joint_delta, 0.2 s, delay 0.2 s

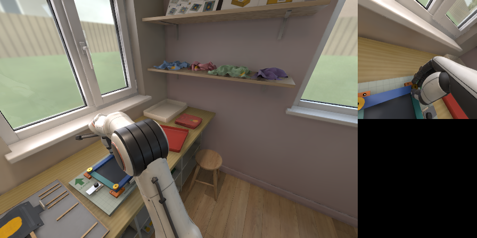R joints 1 23 90 -35 41 28, 756 -48 870, -1 -1 -100, 92 -40 -1, 15, tips 22 48 176, 34 84 178, 9 84 177, -14 60 80, -31 59 72. Torso joints 359. Base. Camera 8 95 1452, 64 -59 -49, -68 -73 0

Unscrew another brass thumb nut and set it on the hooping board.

R550495512791430093485t502516495i498491497m500494498r500501499l501500500 B500500500
